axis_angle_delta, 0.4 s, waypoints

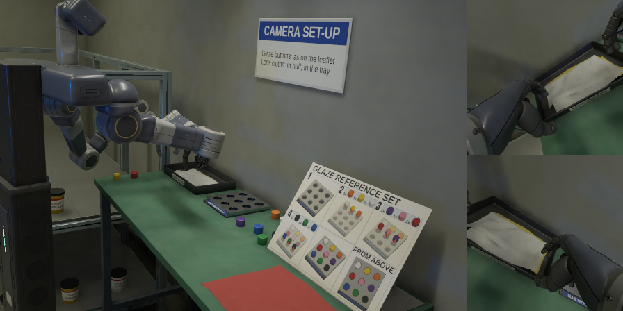R 563 52 106, 3 13 -99, 98 -19 1, 48, tips 15 16 124, 24 78 125, 6 78 125, -10 40 66, -21 39 59. L 581 264 115, 3 -9 -100, -98 18 -5, 60, tips 15 -10 124, 24 -84 125, 6 -84 125, -10 -40 66, -21 -39 60. Base. Camera -517 -1306 627, 67 70 -26, 73 -68 6

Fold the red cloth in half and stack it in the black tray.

right position: -4.7 -5.3 -0.6; rotation: -0.41 -0.07 0.91 2.8; gripper: 5.2; thumb: 0.0 -0.2 0.0; index: 0.0 0.1 0.0; middle: 0.0 0.2 0.0; ring: 0.0 0.0 0.0; little: 0.0 0.0 0.0
left position: -4.9 -5.6 -0.9; rotation: 0.13 0.07 0.99 2.8; gripper: 6.0; thumb: 0.0 0.0 0.0; index: 0.0 0.0 0.0; middle: 0.0 0.0 0.0; ring: 0.0 0.0 0.0; little: 0.0 0.0 0.0
base: 0.0 0.0 0.0
